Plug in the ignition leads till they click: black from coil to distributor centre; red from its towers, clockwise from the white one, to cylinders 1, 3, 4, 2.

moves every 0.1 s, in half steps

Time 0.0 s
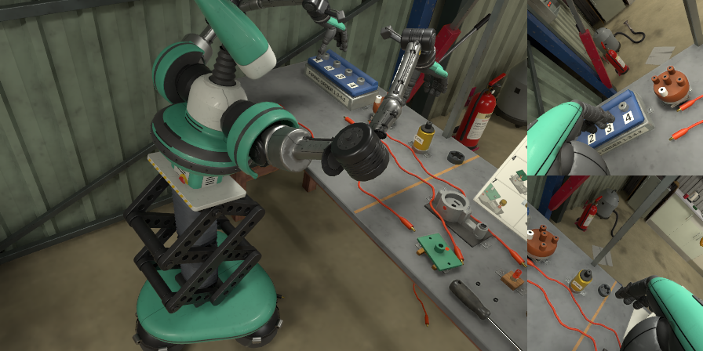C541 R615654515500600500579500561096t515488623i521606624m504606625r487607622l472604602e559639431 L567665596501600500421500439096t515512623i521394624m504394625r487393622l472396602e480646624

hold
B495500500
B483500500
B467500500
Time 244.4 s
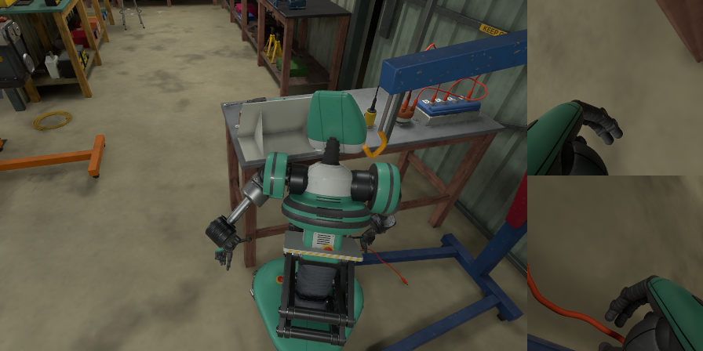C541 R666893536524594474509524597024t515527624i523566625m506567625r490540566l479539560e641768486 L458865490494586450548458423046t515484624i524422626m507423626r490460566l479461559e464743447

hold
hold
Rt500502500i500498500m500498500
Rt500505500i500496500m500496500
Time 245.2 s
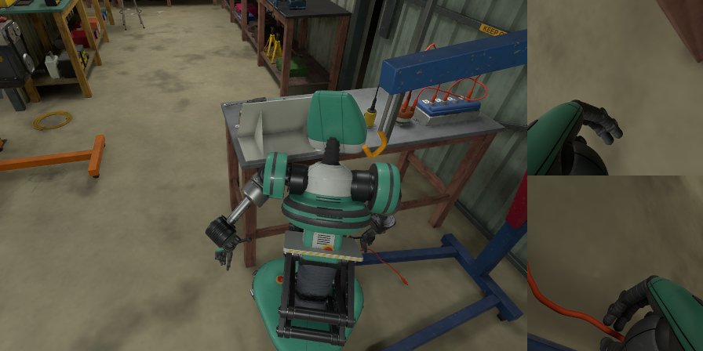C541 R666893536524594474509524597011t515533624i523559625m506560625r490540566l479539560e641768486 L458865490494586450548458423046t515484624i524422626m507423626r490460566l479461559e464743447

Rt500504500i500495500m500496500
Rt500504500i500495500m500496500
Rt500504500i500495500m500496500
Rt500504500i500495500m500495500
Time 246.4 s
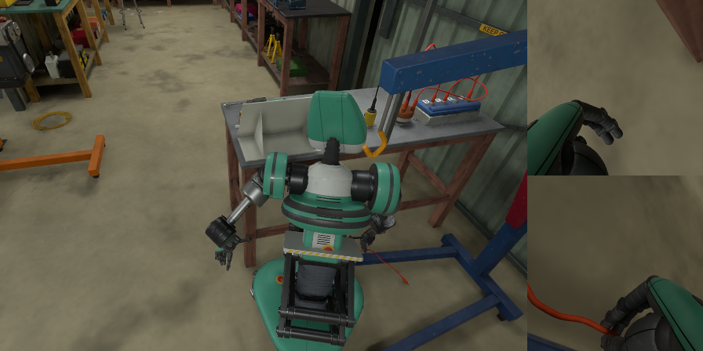C541 R666893536524594474509524597000t515537625i524552626m507552625r490540563l479539557e641768486 L458865490494586450548458423046t515484624i524422626m507423626r490460566l479461559e464743447

Rr500500497l501501498
Ri497487495m498490495l500500498
Rt502523491r500500497l500500498
Rl500500498
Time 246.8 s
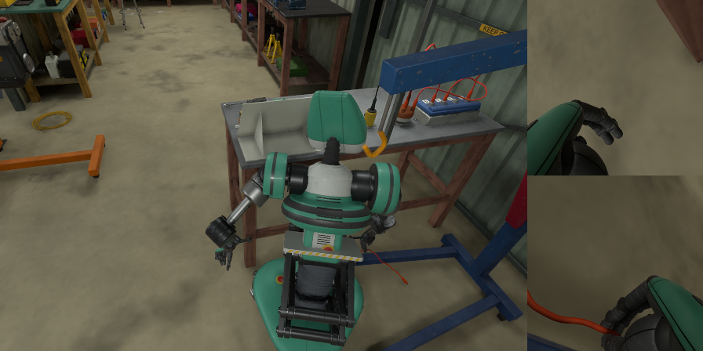C541 R666893536524594474509524597000t515537625i524552626m507552625r491540560l479539554e641768486 L458865490494586450548458423046t515484624i524422626m507423626r490460566l479461559e464743447

Rr499500497l500501498
Rl500501498
Rr500501498l500501498
Ri496489495r500501499
Rt501517494i498493497m499494496r500500501l500500501
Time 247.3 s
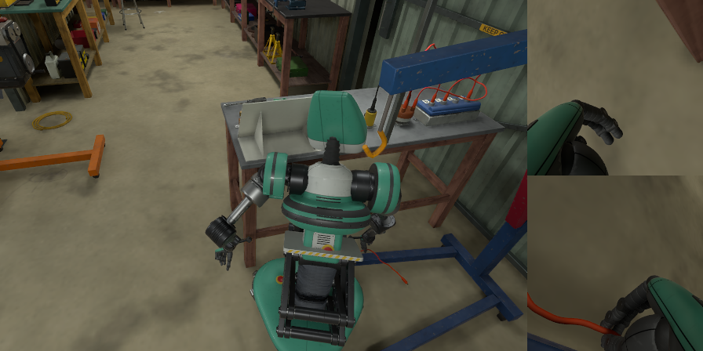C541 R666893536524594474509524597000t515537625i524552626m507552625r490541557l478541552e641768486 L458865490494586450548458423046t515484624i524422626m507423626r490460566l479461559e464743447

Rt500505498i499503500m500502499r500501504l501498503
Rt500496500i500511501m500508500r500499505l500499505
Rt500494500i500510500m500508500l500499504
Ri500506499r500500502
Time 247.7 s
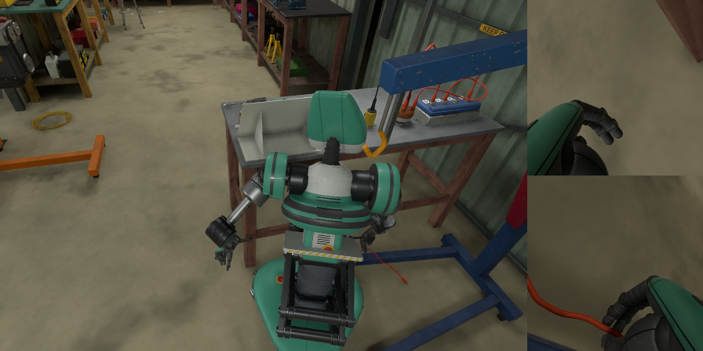C541 R666893536524594474509524597010t515535624i524561626m506559625r490540562l478539556e641768486 L458865490494586450548458423046t515484624i524422626m507423626r490460566l479461559e464743447

Rt500497500i500500499r500500502l500500502
Rr500500502
Rr500500502l501500502
Rr500500502
R502498501
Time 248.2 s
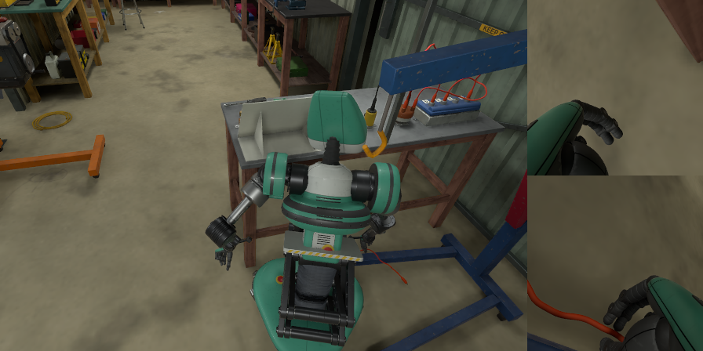C541 R666893536524594474509524597014t515532624i524561625m506561625r490540565l479539559e641768486 L458865490494586450548458423046t515484624i524422626m507423626r490460566l479461559e464743447

R501492504
R497486503
R497488501
hold
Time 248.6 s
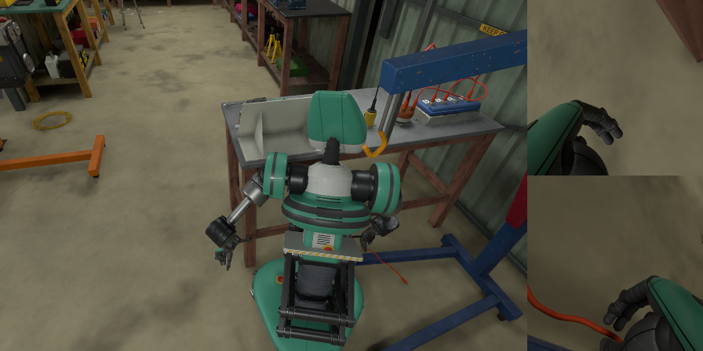C541 R665891537524594474509524597014t515532624i524561625m506561625r490540566l479539559e644768482 L458865490494586450548458423046t515484624i524422626m507423626r490460566l479461559e464743447

hold
hold
Rt500503500i500497500m500497500
Rt500505500i500495500m500495500
Ri500495500m500495500
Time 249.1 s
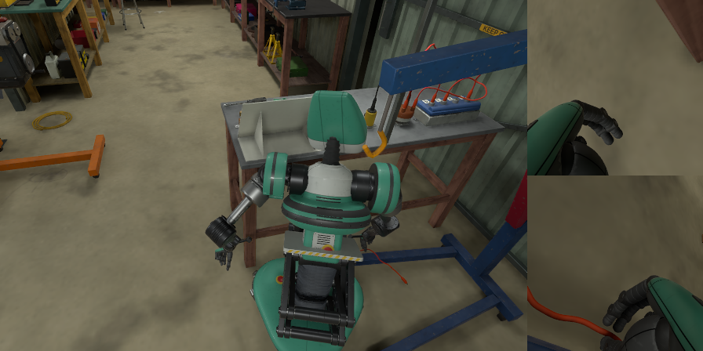C541 R665891537524594474509524597009t515535624i524558626m506559625r490540566l479539559e644768482 L458865490494586450548458423046t515484624i524422626m507423626r490460566l479461559e464743447

Rt500505500i500495500m500495500
Rt500505500i500494500m500495500
Rt500506500i500494500m500494500
Ri499493498m500493499
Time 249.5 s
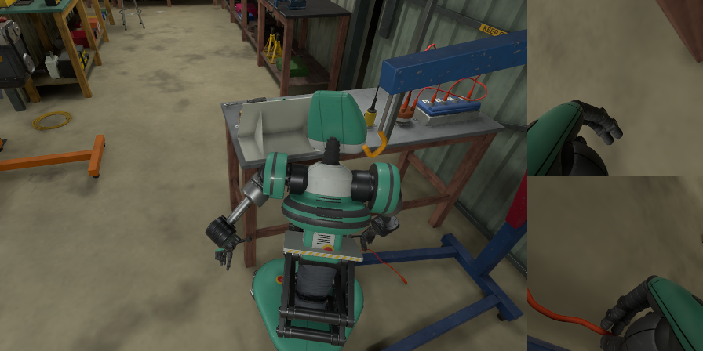C541 R665891537524594474509524597004t515536626i525553626m507555627r490540566l479539559e644768482 L458865490494586450548458423046t515484624i524422626m507423626r490460566l479461559e464743447

Rt500504499i499493498m500492499
Rt500510497i499495498m499495497
Rt501519494i497492497m498492495r500500498l500500498
Rt502528490i496490496m498489493r500500497
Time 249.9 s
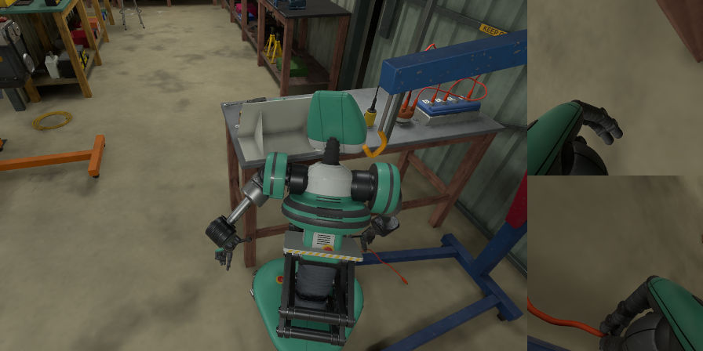C541 R665891537524594474509524597002t515534626i524549625m506553627r490540565l479539559e644768482 L458865490494586450548458423046t515484624i524422626m507423626r490460566l479461559e464743447

Rt502529489i497490496m499487493l501500497
Ri497490496r500500497
Rr500500497l501501498
Rt502529489r500500497l500500498
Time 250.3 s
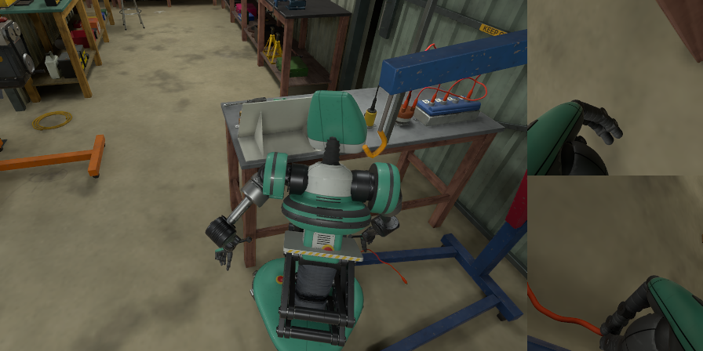C541 R665891537524594474509524597000t516535626i523548625m509552626r490540561l479539556e644768482 L458865490494586450548458423046t515484624i524422626m507423626r490460566l479461559e464743447

Ri498491496r500500497l500500498
Rl500500498
Rr500501498l500501498
Rr499501498l500501498
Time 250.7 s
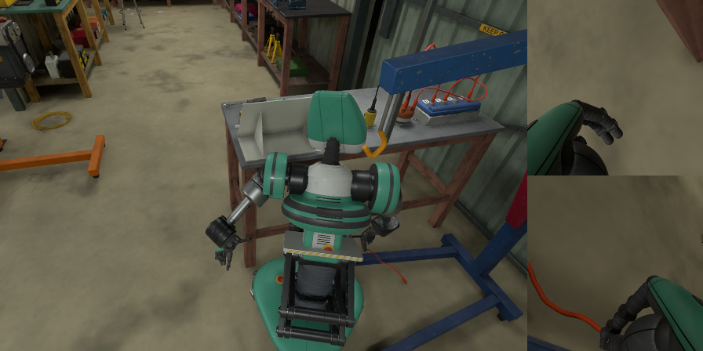C541 R665891537524594474509524597000t516536626i522542622m509553626r491540558l479540553e644768482 L458865490494586450548458423046t515484624i524422626m507423626r490460566l479461559e464743447

hold
Rr500501499l500501499
Rm496488494r500501499
Rt501520493i501503501m497493496r500500501l500500501
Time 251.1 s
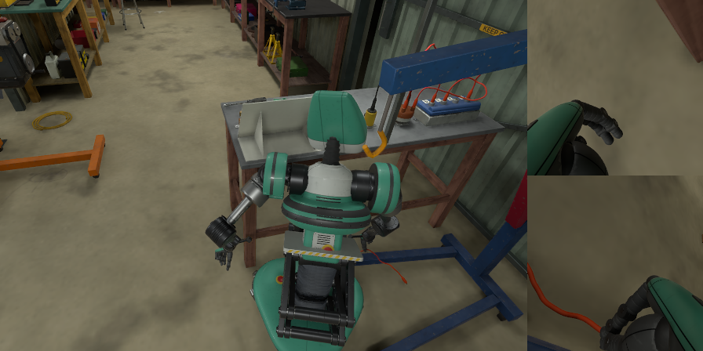C541 R665891537524594474509524597000t515536626i522542623m508553626r490541557l478541551e644768482 L458865490494586450548458423046t515484624i524422626m507423626r490460566l479461559e464743447

Rt500505497i502512503m499504498r500500504l501497503
Rt500493499i503520503m500512499r500499508l500499504
Rt500491499i503520502m499512499r500499507l500499504
Ri500518500m499509500
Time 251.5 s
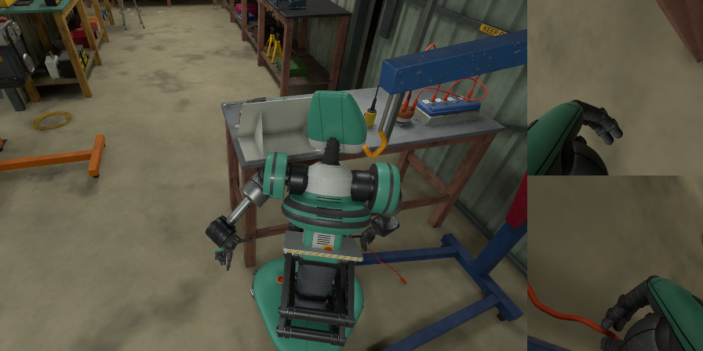C541 R665891537524594474509524597014t515532625i525558626m506563625r490540564l478539556e644768482 L458865490494586450548458423046t515484624i524422626m507423626r490460566l479461559e464743447

Ri499508499m500503500r500500502
Rt500499500i499502500l500500502
Rm500499500
Rm500499500
Rl501500501
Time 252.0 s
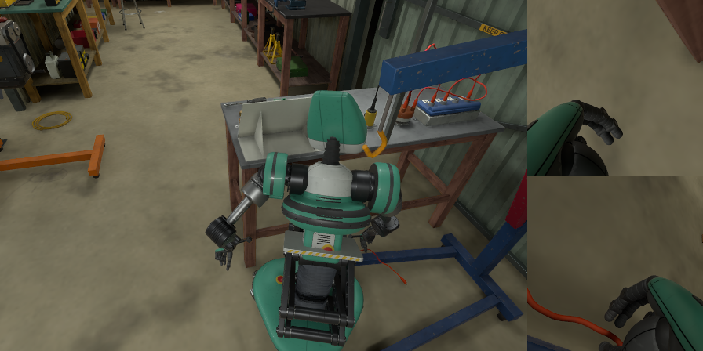C541 R665891537524594474509524597023t515528625i524566626m506566625r490540566l478539558e644768482 L458865490494586450548458423046t515484624i524422626m507423626r490460566l479461559e464743447

R503506497l501500501
R505514493
R502510494
hold
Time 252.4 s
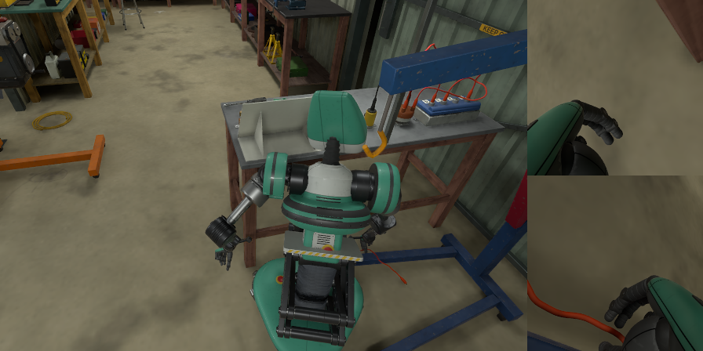C541 R666893536524594474509524597023t515528625i524565626m506566625r490540566l479539559e642768486 L458865490494586450548458423046t515484624i524422626m507423626r490460566l479461559e464743447

hold
R500500500
hold
hold
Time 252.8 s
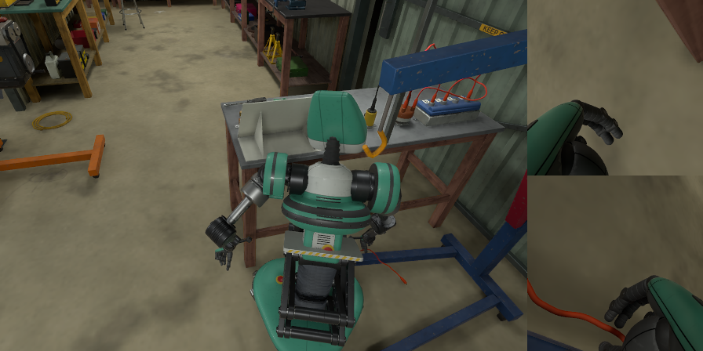C541 R666893536524594474509524597023t515528625i524565626m506566625r490540566l479539559e641768486 L458865490494586450548458423046t515484624i524422626m507423626r490460566l479461559e464743447

Rt500504500i500497500m500498500
Rt500506500i500495500m500495500
Rt500506500i500494500
Rt500505500i500494500m500495500
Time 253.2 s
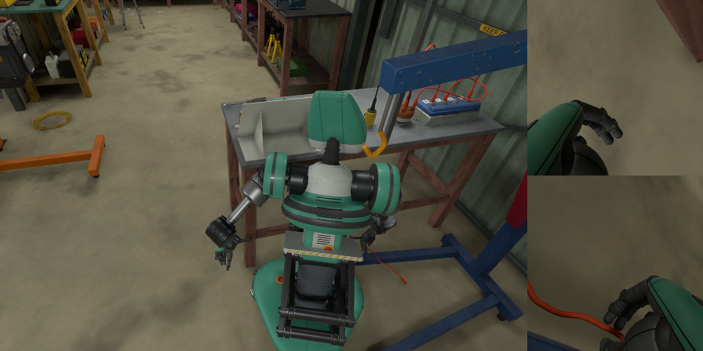C541 R666893536524594474509524597013t515533625i524561626m506562625r490540566l479539559e641768486 L458865490494586450548458423046t515484624i524422626m507423626r490460566l479461559e464743447

Rt500505500i500494500m500495500
Rt500505500i500494500m500495500
Rt500505500i500494500m500495500
Rt500505500i500495500m500495500
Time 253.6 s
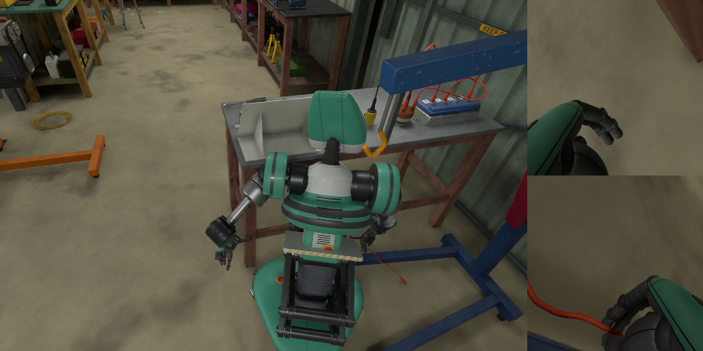C541 R666893536524594474509524597002t515538625i524554626m506556625r490540566l479539559e641768486 L458865490494586450548458423046t515484624i524422626m507423626r490460566l479461559e464743447

Rt500507499i500493498m500495500
Rt500508499i499493498m500495500
Rt500504499i499496499m500494500
Rt500508497i498495498m499496498
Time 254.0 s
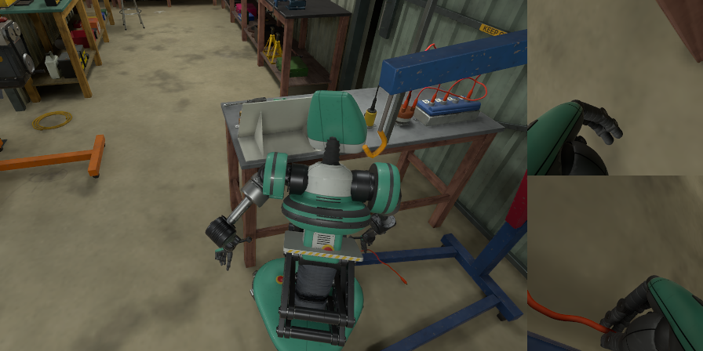C541 R666893536524594474509524597000t515537626i525553626m507553627r490540566l479539559e641768486 L458865490494586450548458423046t515484624i524422626m507423626r490460566l479461559e464743447

Rt501517495i497491497m499492496r500500498l500500499
Rt502525491i496488495m499490494r500500497l500500497
Rt502526490i496487495m499489494
Rr500500497l501501497
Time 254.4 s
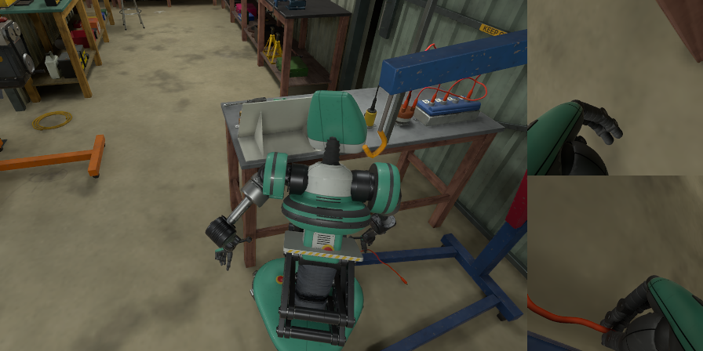C541 R666893536524594474509524597000t516540625i525552626m507552626r490540563l479539557e641768486 L458865490494586450548458423046t515484624i524422626m507423626r490460566l479461559e464743447

Rr500500497
Rr500500497l501501498
Rr500500497l500500498
Rl500500498
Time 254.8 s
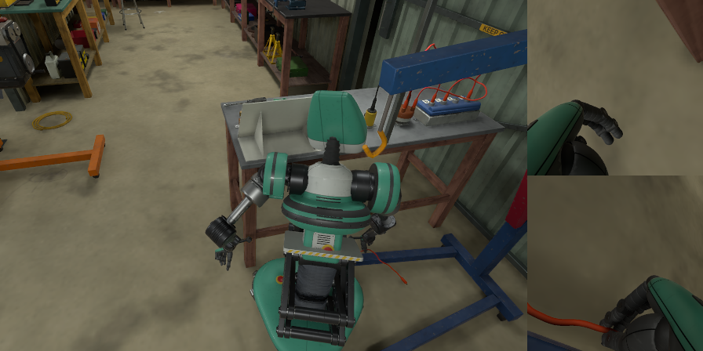C541 R666893536524594474509524597000t515540626i525552626m507551626r490540560l479540554e641768486 L458865490494586450548458423046t515484624i524422626m507423626r490460566l479461559e464743447

Rr500501497l500500498
R502496501l500501498
R504480501
R504464499r499501499
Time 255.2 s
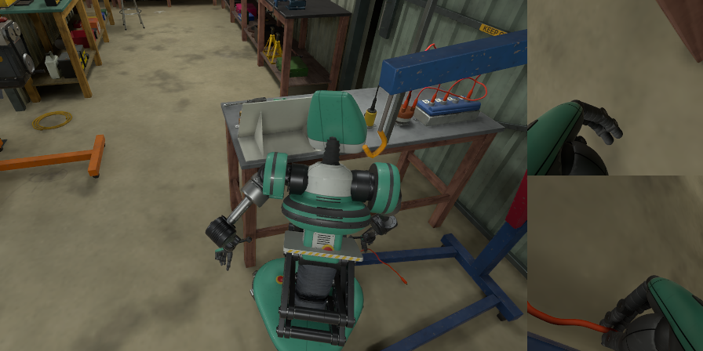C541 R666891536524594474509524597000t515540626i525552626m507551626r491541557l479541552e644768482 L458865490494586450548458423046t515484624i524422626m507423626r490460566l479461559e464743447

R501456496l500501499
R501454498r499501499
R503456499r500502499
R503460499
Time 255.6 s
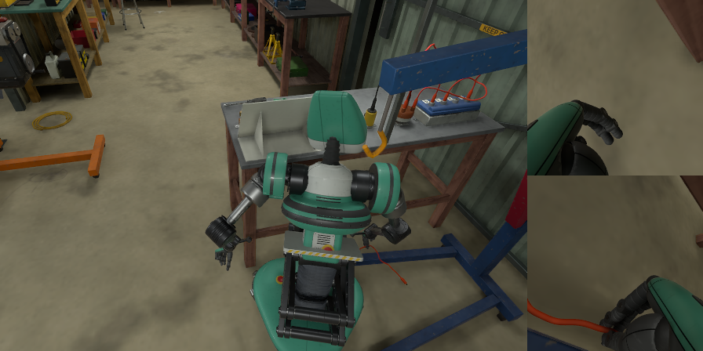C541 R667882536524594474509524597000t515540626i525552626m507551626r490542556l478542551e653766470 L458865490494586450548458423046t515484624i524422626m507423626r490460566l479461559e464743447

R502476501
hold
hold
hold
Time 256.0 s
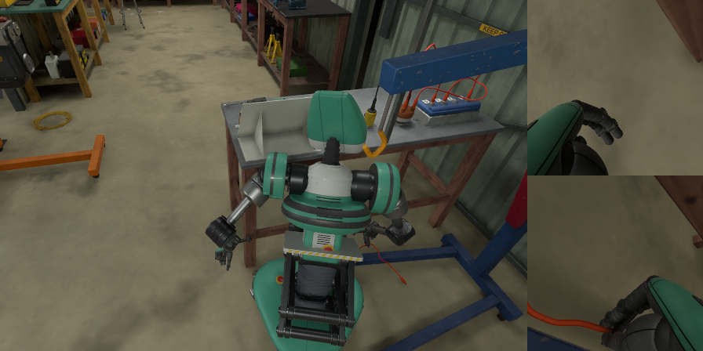C541 R667879536524594474509524597000t515540626i525552626m507551626r490543556l478542551e655765468 L458865490494586450548458423046t515484624i524422626m507423626r490460566l479461559e464743447

R502476501e524488487
R504450499e540478471
R511430498504504501500e546470459
R518420498508508503500e546464454
